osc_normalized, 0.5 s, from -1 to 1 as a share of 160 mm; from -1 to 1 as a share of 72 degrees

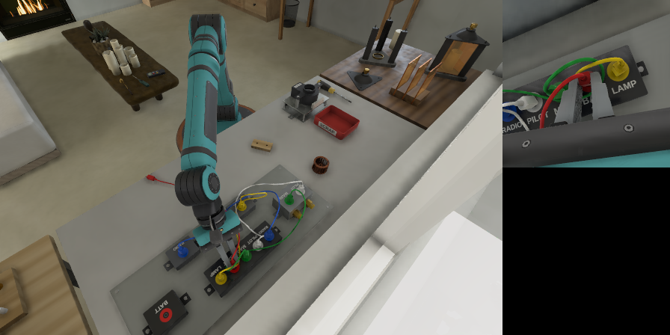R 761 -626 876, 55 -15 -82, -26 -97 0, 13. Camera 952 -745 1533, -43 45 -78, 74 67 -1

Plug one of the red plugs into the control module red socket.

[0.000, 0.000, -0.114, 0.000, 0.000, 0.000, 1.00]
